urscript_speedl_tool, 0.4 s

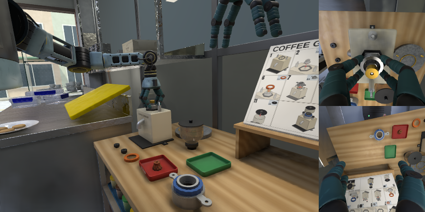R 175 -65 400, 0 100 0, -36 0 93, 112, tips 19 -66 131, 19 66 131, -19 66 131, -19 -66 131. L -43 150 863, 0 100 0, 86 0 52, 33, tips 19 24 130, 19 -25 131, -19 -25 131, -19 24 131. Base. Camera 324, -1 18 98, 100 6 0

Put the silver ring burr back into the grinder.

speedl(in_tool([0.000, 0.000, 0.000, 0.00, 0.00, 0.00]), a=5) # right
rq_move(0) # right
set_thumb([0.000, 0.000, 0.000]) # right
set_index([0.000, 0.000, 0.000]) # right
set_middle([0.000, 0.000, 0.000]) # right
set_ring([0.000, 0.000, 0.000]) # right
speedl(in_tool([0.000, 0.002, 0.001, 0.00, 0.00, 0.00]), a=5) # left
rq_move(181) # left
set_thumb([0.001, 0.028, 0.007]) # left
set_index([0.000, -0.048, 0.015]) # left
set_middle([0.000, -0.044, 0.011]) # left
set_ring([0.000, 0.043, 0.012]) # left
set_base([0.000, 0.000, 0.000])
